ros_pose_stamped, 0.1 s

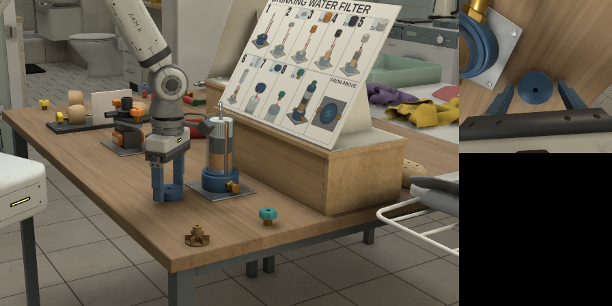R 360 336 19, 0 0 -100, 17 -99 0, 79. Base. Camera 1132 -684 496, -50 81 -30, 85 53 1
pose: {position: {x: 0.3604, y: 0.3358, z: 0.0185}, orientation: {x: 0.996, y: 0.085, z: -0.003, w: 0.002}}
gripper: {position: 0.0787}
base: {forward: 0.0000, left: 0.0000, turn_left: 0.000}

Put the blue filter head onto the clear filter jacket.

pose: {position: {x: 0.3605, y: 0.3359, z: 0.0192}, orientation: {x: 0.996, y: 0.085, z: -0.002, w: 0.002}}
gripper: {position: 0.0467}
base: {forward: 0.0000, left: 0.0000, turn_left: -0.001}
